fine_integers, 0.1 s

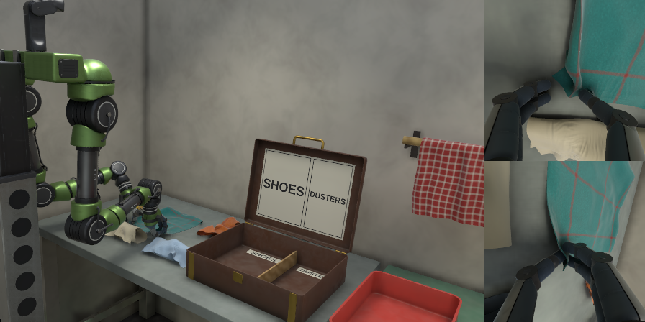R 460 -143 808, 63 16 -76, 74 19 65, 0, tips 0 -4 146, 12 6 148, -12 5 147. L 458 72 796, 0 0 -100, 0 -100 0, 42, tips 0 30 145, 12 -29 146, -12 -28 146. Base. Camera -730 -1378 1532, 80 56 -23, 58 -81 5
46027,-14342,80777,15997,20624,7572,0,0,-361,14607,1152,564,14754,-1152,520,14736,45810,7194,79641,-31408,31,-72,4175,0,3044,14512,1152,-2868,14625,-1152,-2814,14618,0,0,0

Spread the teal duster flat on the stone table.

46041,-14337,80762,15997,20629,7566,0,0,1204,13777,1151,-708,14145,-1152,-733,14143,45805,7614,79388,-31395,26,-58,4231,0,3022,14472,1152,-2905,14631,-1151,-2875,14636,-5,-1,0
